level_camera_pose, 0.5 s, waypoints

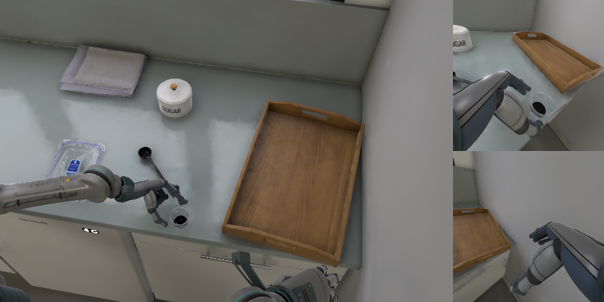R 136 801 276, -4 93 37, 96 -7 28, 93, tips 15 -10 122, 21 103 119, 4 105 123, -13 105 119, -28 101 98. L -128 1075 559, 57 68 -46, -51 -14 -85, 68, tips 15 -6 122, 23 -89 123, 7 -89 123, -9 -31 78, -19 -32 70. Camera 1119, 1 82 57, 100 -1 0
R534700319496593537596493528093t500500500i500500500m500500500r500500500l500500500 L468769390557568454449486415068t500500500i500500500m500500500r500500500l500500500

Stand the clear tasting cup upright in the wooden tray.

L472773387557568454449486415068i500500501
